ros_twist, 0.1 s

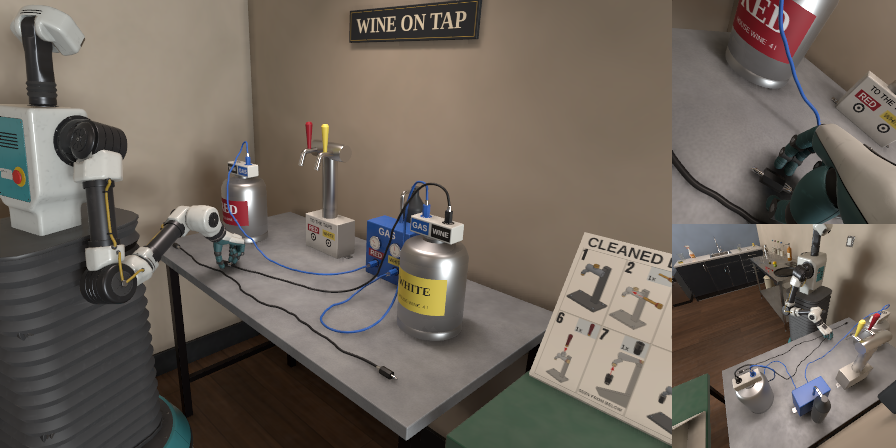R 371 -246 756, 9 12 -99, 100 -3 8, 31, tips 14 24 124, 24 70 126, 6 70 125, -10 40 66, -21 39 59. Base. Camera -691 -1252 1363, 82 47 -32, 50 -87 1

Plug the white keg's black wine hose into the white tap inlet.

twist: {linear: {x: -0.003, y: -0.004, z: 0.002}, angular: {x: 0.01, y: 0.03, z: -0.04}}
gripper: {position: 0.030}
thumb: {thumb_x: 0.007, thumb_y: 0.012, thumb_z: -0.004}
index: {index_x: 0.000, index_y: -0.010, index_z: 0.000}
middle: {middle_x: 0.006, middle_y: -0.011, middle_z: -0.004}
ring: {ring_x: 0.000, ring_y: 0.000, ring_z: 0.000}
little: {little_x: 0.000, little_y: 0.000, little_z: 0.000}
cmd_vel: {linear: {x: 0.000, y: 0.000}, angular: {z: 0.00}}
